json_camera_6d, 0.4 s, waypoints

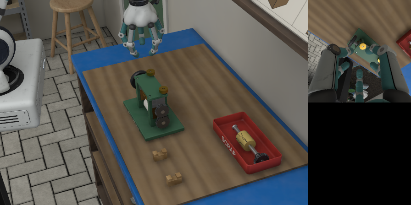R -34 -171 1529, 7 81 58, 10 58 -81, 60, tips 0 -38 146, 36 -12 147, 22 31 146, -23 31 146, -36 -12 147. Base. Camera 986, -6 -81 -58
{"arm": {"position": [-0.034, -0.171, 1.529], "rotation": [0.993, -0.109, 0.041, 0.096, 0.576, -0.812], "gripper": 0.060, "thumb": [0.000, -0.038, 0.146], "index": [0.036, -0.012, 0.147], "middle": [0.022, 0.031, 0.146], "ring": [-0.023, 0.031, 0.146], "little": [-0.036, -0.012, 0.147]}, "base": [0.000, 0.000, 0.000]}

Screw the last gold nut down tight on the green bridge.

{"arm": {"position": [-0.037, -0.175, 1.525], "rotation": [0.993, -0.106, 0.043, 0.096, 0.574, -0.813], "gripper": 0.060, "thumb": [0.000, -0.038, 0.146], "index": [0.036, -0.012, 0.146], "middle": [0.022, 0.031, 0.146], "ring": [-0.023, 0.031, 0.146], "little": [-0.037, -0.011, 0.147]}, "base": [0.000, 0.000, 0.000]}
